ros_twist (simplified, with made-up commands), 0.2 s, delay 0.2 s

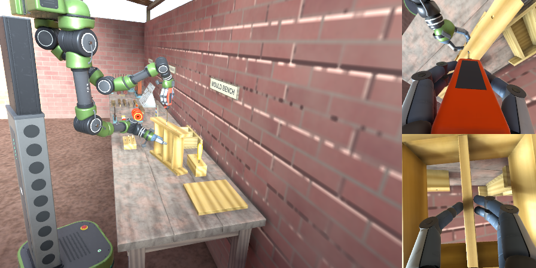R 588 -160 151, 86 -10 -50, 12 99 0, 17, tips 0 -18 146, 12 17 146, -12 17 146. L 606 -164 416, 1 -1 -100, 93 38 1, 35, tips 0 26 144, 12 -26 146, -12 -26 146. Base. Camera -316 -1448 745, 66 69 -31, 74 -67 8

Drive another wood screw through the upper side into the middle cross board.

right_twist: {linear: {x: 0.001, y: 0.002, z: 0.000}, angular: {x: -0.02, y: -0.03, z: 0.06}}
right_gripper: {position: 0.015}
right_thumb: {thumb_x: 0.000, thumb_y: 0.007, thumb_z: 0.002}
right_index: {index_x: 0.000, index_y: 0.017, index_z: 0.001}
right_middle: {middle_x: 0.000, middle_y: 0.016, middle_z: 0.001}
left_twist: {linear: {x: 0.002, y: 0.001, z: -0.001}, angular: {x: 0.00, y: 0.00, z: 0.00}}
left_gripper: {position: 0.020}
left_thumb: {thumb_x: 0.000, thumb_y: 0.000, thumb_z: 0.000}
left_index: {index_x: 0.000, index_y: 0.000, index_z: 0.000}
left_middle: {middle_x: 0.000, middle_y: 0.000, middle_z: 0.000}
cmd_vel: {linear: {x: 0.000, y: 0.000}, angular: {z: 0.00}}
